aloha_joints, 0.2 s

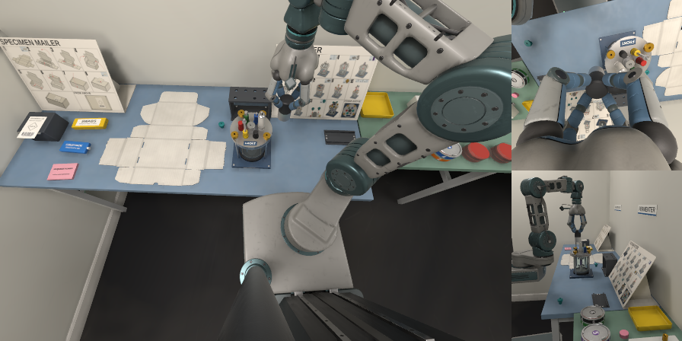R joints 42 -79 -14 106 3 88 6, 393 45 345, 0 0 -100, 87 49 0, 34, tips 0 -26 156, 27 0 157, 0 27 157, -27 0 156. Torso joints 585. Base. Camera -1 159 754, 40 -2 -92, -6 -100 0
[0.726, -1.380, -0.239, 1.844, 0.045, 1.534, 0.101, 0.21, 0.000, -0.026, 0.156, 0.027, 0.000, 0.157, 0.000, 0.027, 0.157, -0.027, 0.000, 0.156, 0.585, 0.000, 0.000, 0.000]

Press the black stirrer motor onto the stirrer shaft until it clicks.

[0.595, -1.328, -0.145, 1.681, -0.021, 1.602, 0.253, 0.12, 0.000, -0.016, 0.152, 0.010, 0.000, 0.149, 0.000, 0.010, 0.149, -0.011, 0.000, 0.150, 0.585, 0.000, 0.000, 0.000]
